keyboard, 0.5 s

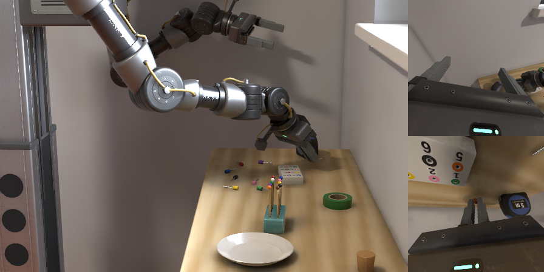R 274 475 1696, 56 77 31, -51 3 86, 8. L 199 189 1945, 93 23 -27, -34 31 -89, 110. Camera 509, 0 24 97, 100 1 0

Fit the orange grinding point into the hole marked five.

R> a27 r39 s12 k39 q26 l10 x8
